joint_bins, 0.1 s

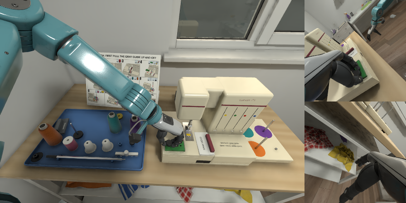R joints -23 38 1 114 20 -43 20, 341 -361 678, 0 0 -100, 100 0 0, 96, tips 15 -12 123, 21 106 124, 4 106 125. L joints 130 30 -140 125 60 -16 48, 410 69 916, 0 0 -100, -42 91 0, 16, tips 16 -31 124, 24 -62 125, 6 -62 125. Torso joints 272. Base. Head 22 42. Camera 159 32 1334, 69 28 -67, 38 -93 0

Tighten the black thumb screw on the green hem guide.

128 128 128 128 128 128 128 255 128 128 128 128 128 128 128 128 128 111 139 149 137 108 94 157 48 128 128 128 128 127 128 128 127 128 128 128 128 128 128 128
